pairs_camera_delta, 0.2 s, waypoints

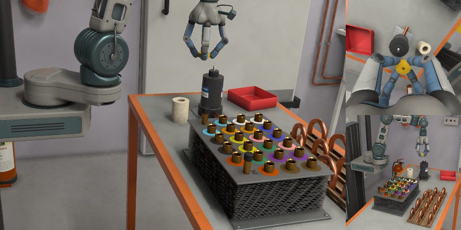R 98 -195 1361, -6 92 38, -100 -8 3, 31, tips 0 -25 156, 25 0 157, 0 25 157, -25 0 157. Base. Camera 531, 6 -92 -38

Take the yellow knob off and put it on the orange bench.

position x=-33 y=+9 z=+20 rotation rx=-0.5 ry=+8.8 rz=+3.5 grip=-15 thumb thumb_x=+0 thumb_y=+15 thumb_z=-7 index index_x=-27 index_y=+1 index_z=-14 middle middle_x=+1 middle_y=-26 middle_z=-14 ring ring_x=+25 ring_y=+1 ring_z=-13 | base forward=+0 left=+0 turn_left=+0.0
